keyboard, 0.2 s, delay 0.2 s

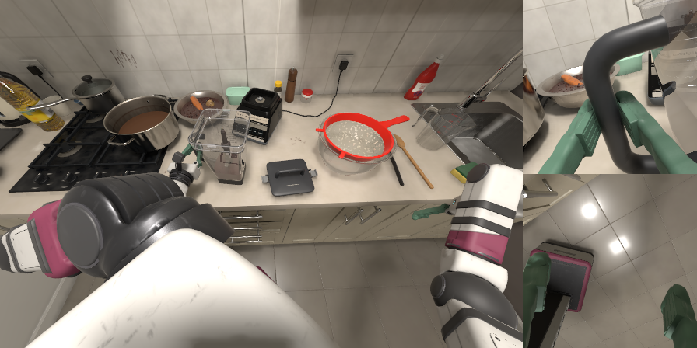R 503 492 159, 0 100 0, 73 0 -68, 100. L -231 444 427, 12 0 99, 99 -5 -12, 11. Camera 583, 0 82 58, 100 0 0

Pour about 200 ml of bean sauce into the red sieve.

L> x10
